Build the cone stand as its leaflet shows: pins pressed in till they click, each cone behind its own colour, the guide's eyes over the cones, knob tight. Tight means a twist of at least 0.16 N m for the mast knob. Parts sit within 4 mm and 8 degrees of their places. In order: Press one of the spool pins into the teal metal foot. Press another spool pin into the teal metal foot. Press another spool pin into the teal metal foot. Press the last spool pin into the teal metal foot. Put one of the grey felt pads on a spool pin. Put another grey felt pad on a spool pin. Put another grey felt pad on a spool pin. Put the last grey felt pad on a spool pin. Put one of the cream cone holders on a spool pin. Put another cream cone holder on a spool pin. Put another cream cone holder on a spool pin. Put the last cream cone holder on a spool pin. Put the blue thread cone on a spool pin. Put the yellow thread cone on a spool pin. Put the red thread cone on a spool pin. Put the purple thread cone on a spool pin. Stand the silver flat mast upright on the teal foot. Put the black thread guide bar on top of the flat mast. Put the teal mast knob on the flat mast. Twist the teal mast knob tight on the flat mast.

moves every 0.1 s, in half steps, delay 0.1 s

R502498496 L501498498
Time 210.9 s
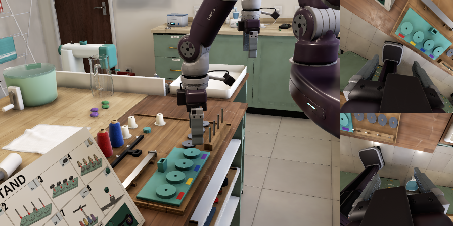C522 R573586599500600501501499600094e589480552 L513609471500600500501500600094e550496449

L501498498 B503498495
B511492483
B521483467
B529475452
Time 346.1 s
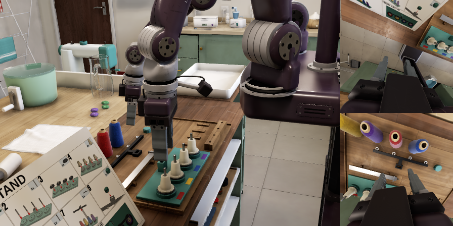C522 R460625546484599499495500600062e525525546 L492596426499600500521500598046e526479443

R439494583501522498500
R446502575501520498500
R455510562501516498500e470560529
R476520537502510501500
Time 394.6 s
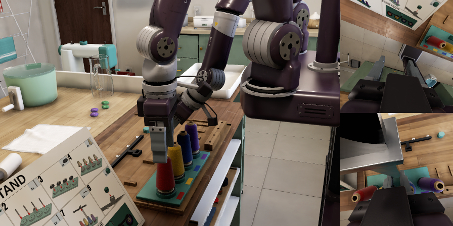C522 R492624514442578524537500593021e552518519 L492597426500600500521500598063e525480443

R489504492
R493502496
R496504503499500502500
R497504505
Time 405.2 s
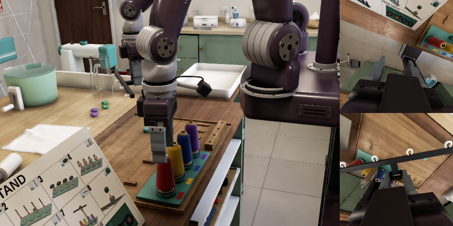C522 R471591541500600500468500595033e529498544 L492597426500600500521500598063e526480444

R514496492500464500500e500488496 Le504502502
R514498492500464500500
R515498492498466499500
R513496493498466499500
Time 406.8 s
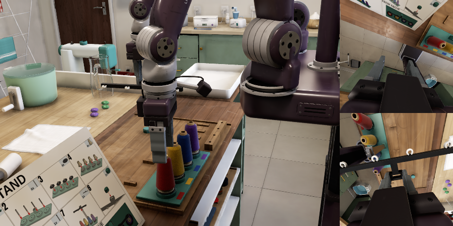C522 R478590534500600500406501534033e533493541 L492597426500600500521500598063e527481444

R513496493500470500500
R514496492500466500500
R515496492498464499500
R515498492498464499500
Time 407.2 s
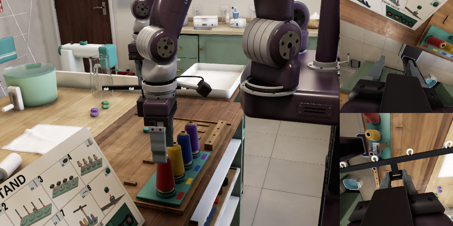C522 R480590533501600500401501513033e534492540 L492597426500600500521500598063e527481444

R513498493500464500500
R513496493500464500500
R514496492498464499500
R514496492498466499500
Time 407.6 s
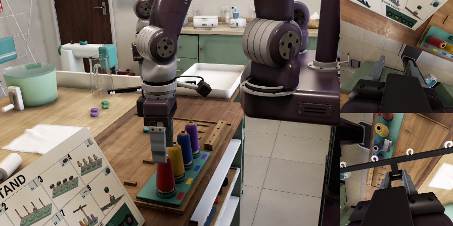C522 R483590531501600500401501484033e536491539 L492597426500600500521500598063e527481444

R514498492499466502500
R514498492499466502500
R513496493498464499500
R513496493498464499500
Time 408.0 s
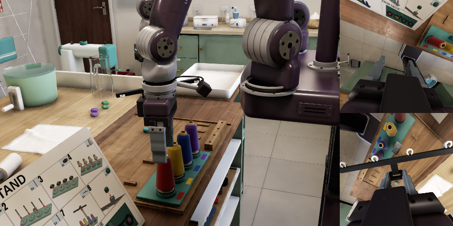C522 R485590529501600500409501458033e537489538 L492597426500600500521500598063e527481444

R514498492500464500500
R514498492500464500500
R515496492500466500500
R515496492498466499500
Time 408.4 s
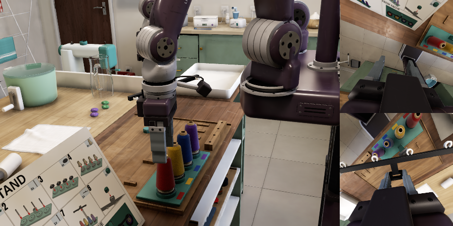C522 R487589527501600500424501435033e539489537 L492597426500600500521500598063e527481444

R514498492498464499500
R513500493498464499500
R513500493500466500500
R513500493500468500500
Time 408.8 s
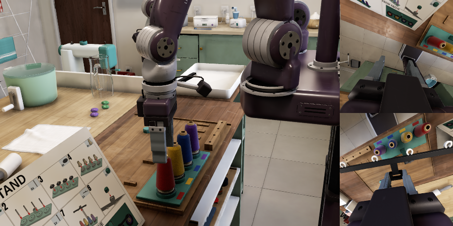C522 R490590525502600500445501417033e540488536 L492597426500600500521500598063e527481444

R511502492500472500500
R509506496497480501500
R507508499497490501500
R504508500500496500500
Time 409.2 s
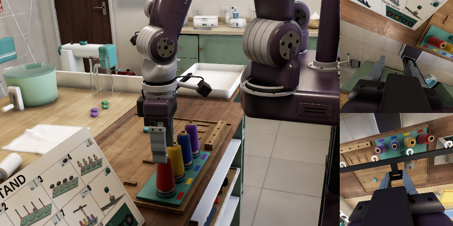C522 R492591523501600500461500408033e540487535 L492597426500600500521500598063e527481444

R504506502
R502502501
hold
hold
R504498502
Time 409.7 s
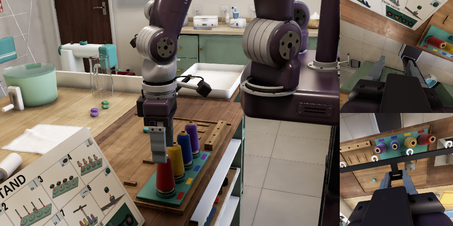C522 R492592523501600500462501407033e540488535 L492597426500600500521500598063e527481444

hold
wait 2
R499498493499500506500
R496498482498500512500
R494498474496498516500
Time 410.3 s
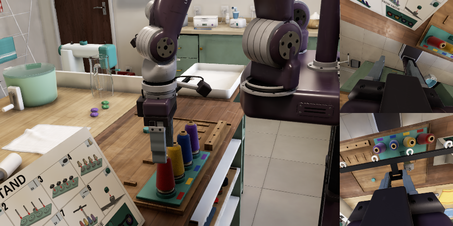C522 R491592522498600500462499407033e540488535 L492597426500600500521500598063e527481444

R492498473495498518500
R492498473495500518500
R493498476495500518500
R495502484497500514500
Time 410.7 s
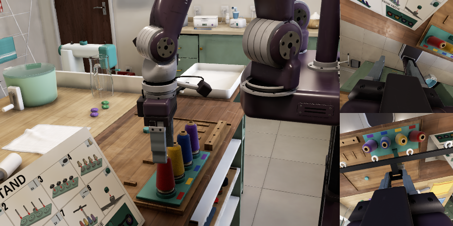C522 R489592516485599496463491407033e543487533 L492597426500600500521500598063e527481444

R499506490498500508500
R502508496
R504510500
R504512500
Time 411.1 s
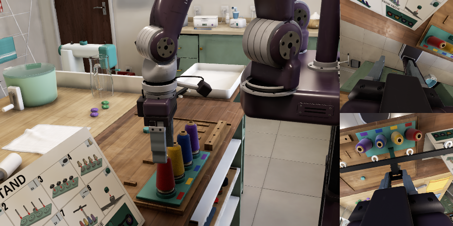C522 R488594514480598495464488408033e543487531 L492597426500600500521500598063e527481444

R504510500
R504508500
R504508502
hold
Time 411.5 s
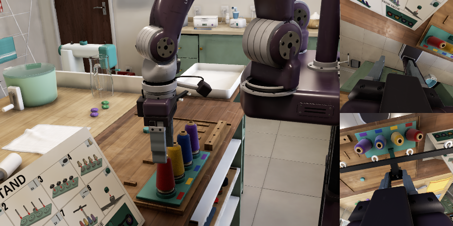C522 R488596513480598495464488408033e542488531 L492597426500600500521500598063e527481444

hold
hold
R504500502
R501498503
R497496501
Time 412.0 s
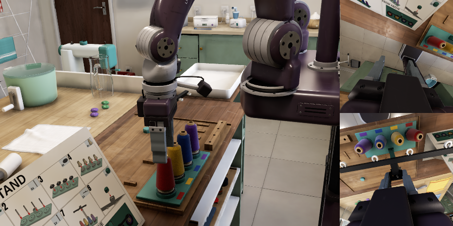C522 R488596514480598495464488408033e542488531 L492597426500600500521500598063e527481444

R496496498
R497498496
R499498497
R500498500
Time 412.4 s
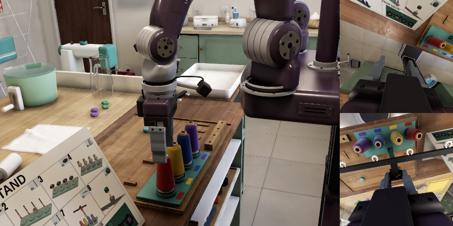C522 R487596513480598495464488408033e542489531 L492597426500600500521500598063e527481444

hold
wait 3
R502496501
hold
hold
